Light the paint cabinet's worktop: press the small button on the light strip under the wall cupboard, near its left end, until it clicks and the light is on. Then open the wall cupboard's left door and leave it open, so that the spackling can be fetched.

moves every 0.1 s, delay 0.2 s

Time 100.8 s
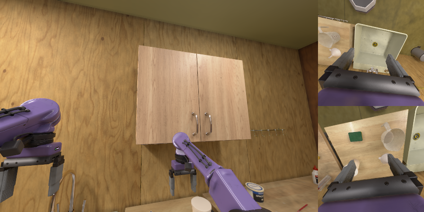C491 R532578384500600500402500479094e550552307 L417548332500600500402500479094e426532259

hold
R497500502503500502500
R492499505507499505500
R487498508512499509500
R483497510516498513500
R481496512518497516500
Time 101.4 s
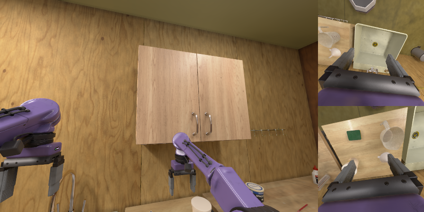C491 R530578385496600506402497478094e551548304 L417548332500600500402500479094e426532258

R481495512518496518500
R480494513518495519500
R479494512518495520500
R479493512518494519500
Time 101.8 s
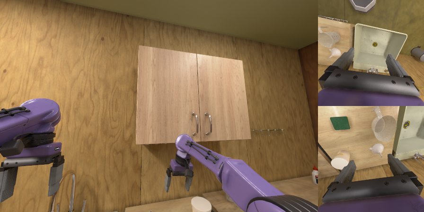C491 R523577389478594524405484473094e556539296 L417548332500600500402500479094e426532259

R479492511518493519500
R480491511518492518500
R480491511518492518500
R480491511518492517500
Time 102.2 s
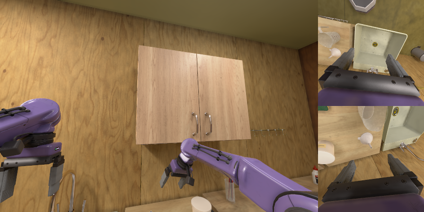C491 R517575393457581539412472462094e563535291 L417548332500600500402500479094e426532259

R480490511518491517500
R479489511519491516500
R479489511520491515497
R479489512520492514500
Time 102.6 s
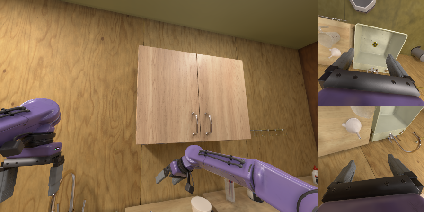C491 R510572397439563549422466447094e571535291 L417548332500600500402500479094e426532259

R479488512521492513492
R479488512522493512500
R479486512523494511495
R480486512524495510500
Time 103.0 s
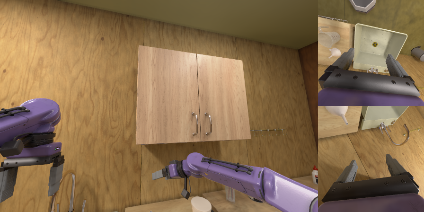C491 R503568401427541555432470433084e580541295 L417548332500600500402500479094e426532259

R480485512524497509494
R481485513525499509500
R481484513525502509494
R482484514525505508500
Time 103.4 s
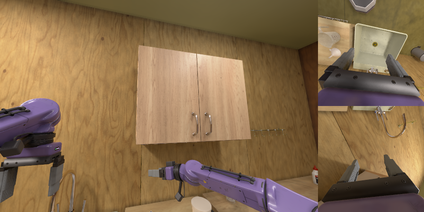C491 R496564405422519559438482424073e586551302 L417548332500600500402500479094e426532259

R483483514524507508495
R483483513523510508500
R485483513522512509494
R487483513520514510500
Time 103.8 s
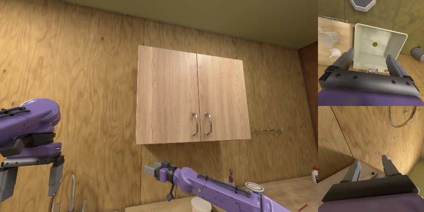C491 R490559409425496566434498425062e588568311 L417548332500600500402500479094e426532259

R489484514519515511495
R490484513518516512500
R490485512516517513500
R491486511514518513500
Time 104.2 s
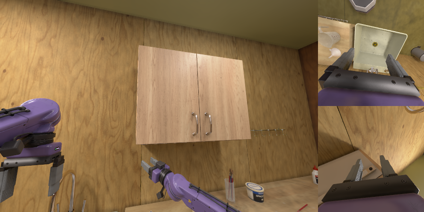C491 R486553413437474573423506436051e581588318 L417548332500600500402500479094e426532259

R492489509512517513500
R494491507510515511500
R495494504507511509500
R496496502505507506500e478509499
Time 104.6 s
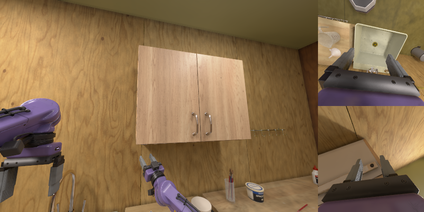C491 R484549417456456578412503452051e566603321 L417548332500600500402500479094e426532259

Re488503500
hold
hold
hold
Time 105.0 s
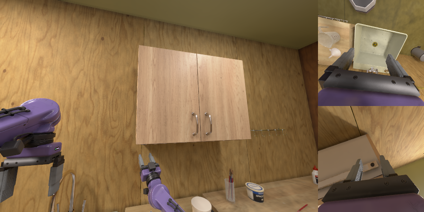C491 R483548418463450579409500458051e561605320 L417548332500600500402500479094e426532259

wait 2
R497493504500500501460e496490501
R496486509500500501460e492480502
R494479513500500500460
R495477514500500500484
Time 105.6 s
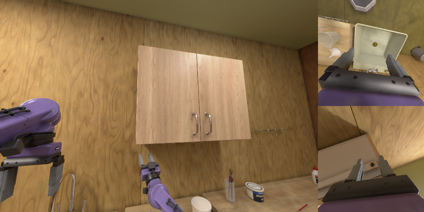C491 R483547419464450579409500458016e560603321 L417548332500600500402500479094e426533259

R496479511
R497482508
R499485505
R499488503
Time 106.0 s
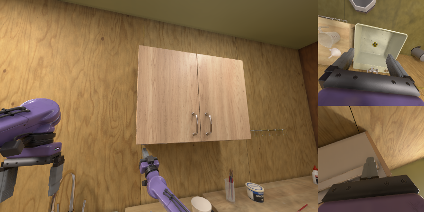C491 R482540423464450579409500458000e555596321 L417548332500600500402500479094e426532259

R500489502
R499491502
hold
hold
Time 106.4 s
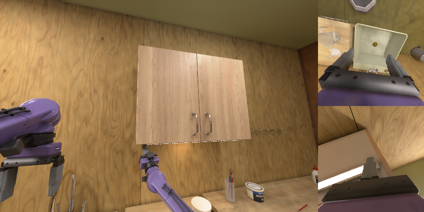C491 R481537424464450579409500458000e553593321 L417548332500600500402500479094e426532259

hold
hold
R504501489
R508507478
R519511462500499500500e551521501
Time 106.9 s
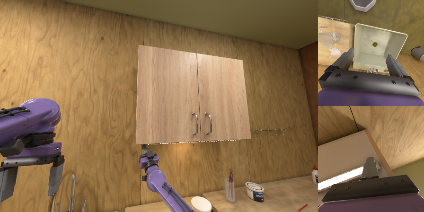C491 R481537424464451579409500458000e553593321 L417548332500600500402500479094e426532258

R530512451e565521497
R542508448499498499500e574515492
R548502450499499499540e573507487
R554495456499499499540
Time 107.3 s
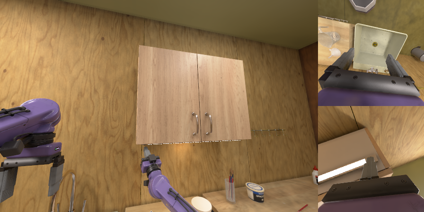C491 R487540413463450579409499458000e571599321 L417548332500600500402500479094e426532259

R558490461499499499540
R562485468
R565482474e560491469
R567480480500499500500e554491467
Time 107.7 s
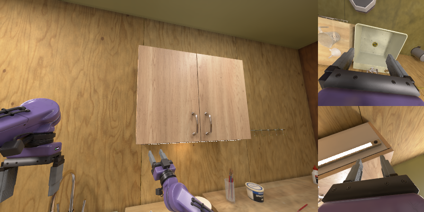C491 R504538398462452579410500456052e593597314 L417548332500600500402500479094e426532259

R568478485e549490465
R568476491500499500500e543488464
R568474495e537487466
R567472501499499499500e531486468
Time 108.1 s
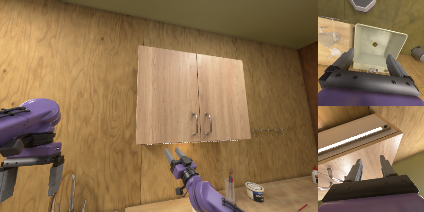C491 R525532392461452579410500456052e609594303 L417548332500600500402500479094e426532258

R566471505
R564469512
R560468518499499500500
R552465527
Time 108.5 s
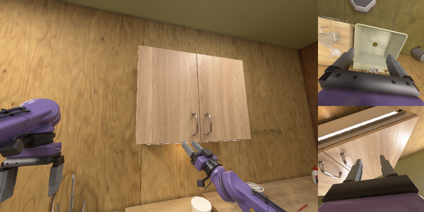C491 R546523392460453579411500455052e618589293 L417548332500600500402500479094e426532259

R542463534499499500500
R525464539
R508467539
R494473535
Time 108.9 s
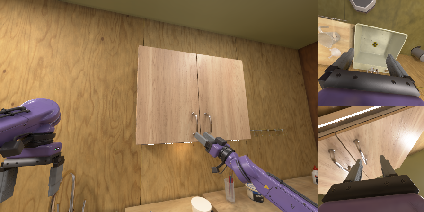C491 R562513400459454579412500453052e617577292 L417548332500600500402500479094e426532259

R487479530500500500480
R487485525
R489490519
R493493512
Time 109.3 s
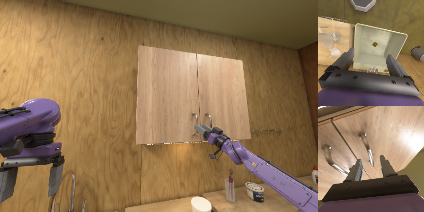C491 R562504411458454578412500453033e607567298 L417548332500600500402500479094e426532258

R496496506
hold
R499500500500500500468
hold
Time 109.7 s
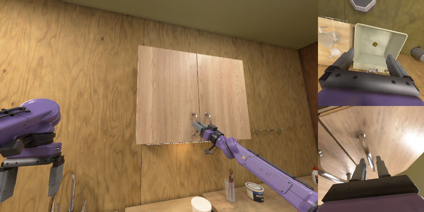C491 R560502415458454578412500453032e603564300 L417548332500600500402500479094e426532258

hold
hold
hold
hold
